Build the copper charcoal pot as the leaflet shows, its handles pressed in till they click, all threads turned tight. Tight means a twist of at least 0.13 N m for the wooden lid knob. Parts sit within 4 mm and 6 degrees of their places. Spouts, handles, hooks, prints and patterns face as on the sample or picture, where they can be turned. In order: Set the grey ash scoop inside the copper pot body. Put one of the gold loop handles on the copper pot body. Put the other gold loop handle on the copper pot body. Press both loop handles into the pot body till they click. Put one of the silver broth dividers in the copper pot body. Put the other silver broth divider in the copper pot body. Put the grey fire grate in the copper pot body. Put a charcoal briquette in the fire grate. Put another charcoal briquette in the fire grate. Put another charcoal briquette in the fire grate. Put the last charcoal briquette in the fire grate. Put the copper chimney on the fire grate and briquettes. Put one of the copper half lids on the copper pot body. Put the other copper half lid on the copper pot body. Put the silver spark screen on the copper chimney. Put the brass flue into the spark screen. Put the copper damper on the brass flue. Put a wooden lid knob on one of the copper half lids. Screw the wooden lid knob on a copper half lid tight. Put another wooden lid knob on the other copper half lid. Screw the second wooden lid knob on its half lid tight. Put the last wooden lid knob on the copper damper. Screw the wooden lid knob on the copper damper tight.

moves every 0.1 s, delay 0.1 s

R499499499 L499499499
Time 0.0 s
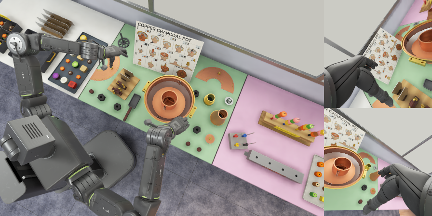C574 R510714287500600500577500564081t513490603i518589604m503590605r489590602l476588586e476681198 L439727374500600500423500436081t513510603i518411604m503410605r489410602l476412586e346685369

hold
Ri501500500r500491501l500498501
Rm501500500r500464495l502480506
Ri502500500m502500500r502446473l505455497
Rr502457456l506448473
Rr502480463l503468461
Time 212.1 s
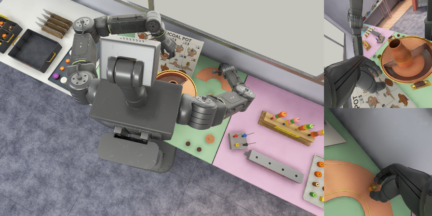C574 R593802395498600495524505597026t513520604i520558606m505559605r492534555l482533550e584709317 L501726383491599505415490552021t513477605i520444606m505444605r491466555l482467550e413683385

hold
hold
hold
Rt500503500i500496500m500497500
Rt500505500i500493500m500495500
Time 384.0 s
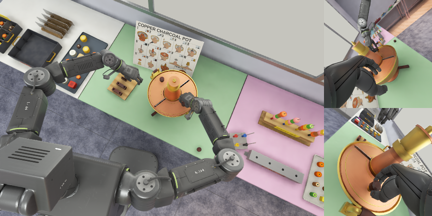C574 R527762327502600498446502584020t512522604i520555605m505555605r491534552l483533546e555684246 L459743353509600498405509529037t513485604i520436605m506435605r492467555l482467550e374681323

R497498499502549501500
R497498500501552500500i499495499r500500498l500500498
R498498500502559500500
R499498501502565499500
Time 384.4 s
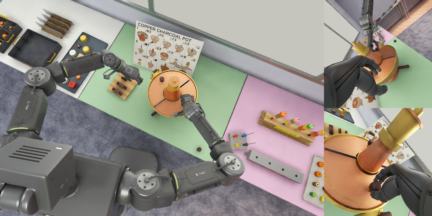C574 R526762327500600498498502600020t511522604i520555605m505555605r492534550l482533544e555685242 L459743353508600497405509529037t513485604i520436605m506435605r492467555l482467550e374681323

R499498501502570499500r500501498l500501499
R499498501502563499500
R499498500501543499500
R499498499
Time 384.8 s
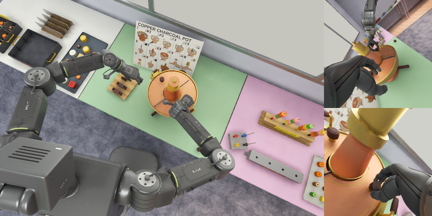C574 R526762328499600500565500576020t512522604i520555605m505555605r492534548l482534543e550695246 L459743353509600497405509529037t513485604i520436605m506435605r492467555l482467550e374681323

hold
Rt503509498m500495498r500501499l500501500
Rt502507499i499497499m500496499
hold
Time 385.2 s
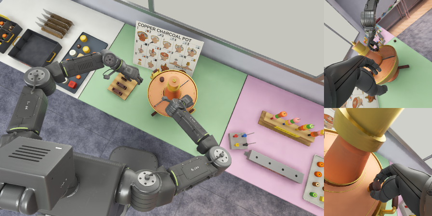C574 R526762327500600500573500568021t513522604i520555605m505555605r492535547l482535543e548698249 L459743353509600498405509529037t513485604i520436605m506435605r492467555l482467550e374681323

Rt501506499r500501500
Rt500503499i500499499m500498499
R499498499500499500500t500500499i501500500m500500499r500499500
Rt500499500i500501500m500501500r500499500
R498498500500497500500t500499500i500502500m500502500
R498498500500481500500t500498500i500503500m500503500
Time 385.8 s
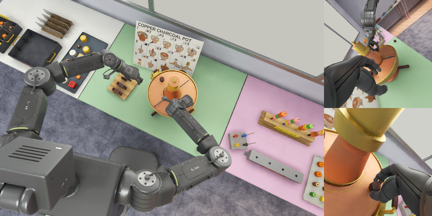C574 R526761327500600500573500568023t512520604i520556605m505555605r492535547l482535543e548697248 L459743353509600497405509529037t513485604i520436605m506435605r492467555l482467550e374681323

R498499500500459500500t500497500i500503500m500503500e514480485
R499499499500441500500t500498500i500503500m500503500
R500499497499432500500m500503500r500498502l500498502
R500499497500435500500i500502500r500499505l501497503
